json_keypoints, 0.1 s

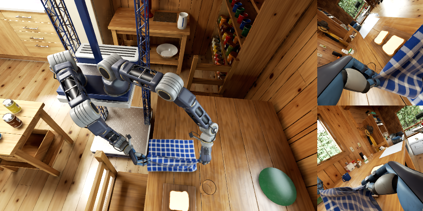R 566 369 173, -6 99 -13, 100 7 5, 0, tips 8 38 104, 18 39 105, 2 48 107, -11 38 102. L 544 672 177, 6 1 -100, -100 -7 -6, 0, tips 13 -31 104, 18 -44 106, 4 -41 106, -10 -38 102. Camera 866 434 1116, -59 -3 -81, -9 100 2
{"right": {"points": [573.3, 250.6, 188.6, 556.1, 368.6, 172.2, 576.0, 369.9, 173.1], "thumb": [8.2, 37.9, 103.5], "index": [17.8, 39.3, 104.5], "middle": [2.2, 47.7, 107.2], "ring": [-10.9, 38.1, 101.8]}, "left": {"points": [537.7, 671.1, 297.0, 534.5, 671.2, 176.6, 554.4, 672.5, 177.7], "thumb": [13.2, -31.1, 104.2], "index": [18.2, -43.6, 106.0], "middle": [3.5, -41.5, 106.1], "ring": [-10.5, -38.0, 102.0]}}

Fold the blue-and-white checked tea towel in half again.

{"right": {"points": [557.8, 249.5, 178.5, 539.9, 367.0, 159.2, 559.8, 368.5, 160.4], "thumb": [18.9, 76.5, 75.8], "index": [14.8, 16.2, 90.4], "middle": [4.5, 29.3, 97.0], "ring": [-10.8, 37.9, 101.7]}, "left": {"points": [521.3, 669.0, 284.2, 519.9, 669.0, 163.8, 539.8, 670.2, 165.2], "thumb": [19.2, -72.0, 77.7], "index": [14.2, -15.3, 88.9], "middle": [4.6, -26.8, 97.0], "ring": [-10.5, -38.3, 102.3]}}
